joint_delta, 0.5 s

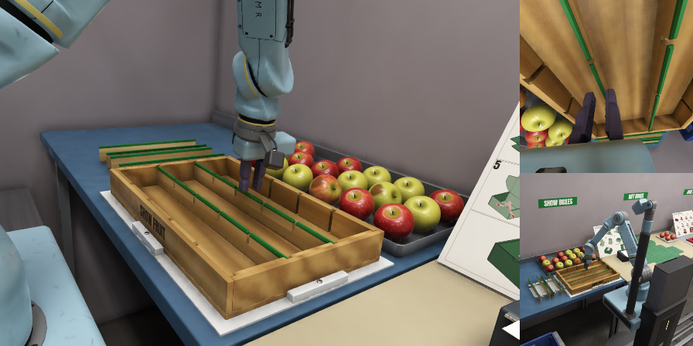R joints 0 37 25 117 -25 31 -60, 487 167 72, 1 14 -99, -100 5 0, 16. Torso joints 484. Base. Camera 106 -357 299, 58 75 -30, 80 -59 8

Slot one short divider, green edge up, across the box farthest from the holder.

R363473423456541546712500 B500500500
